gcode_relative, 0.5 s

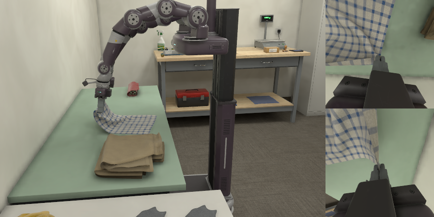R 563 1 282, 18 -17 -97, 98 2 18, 6. L 553 235 278, 17 0 -99, 13 99 2, 3. Base. Camera 309 1670 759, -5 -95 -32, -100 6 -2

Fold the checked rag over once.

T1 G91 G1 X4.7 Y0.1 Z-2.8 A0.0 B0.0 C0.0 S4.6
T2 G91 G1 X4.5 Y0.1 Z-2.7 A0.0 B0.3 C0.0 S1.8
M100 (base) 95.7 1.0 0.0
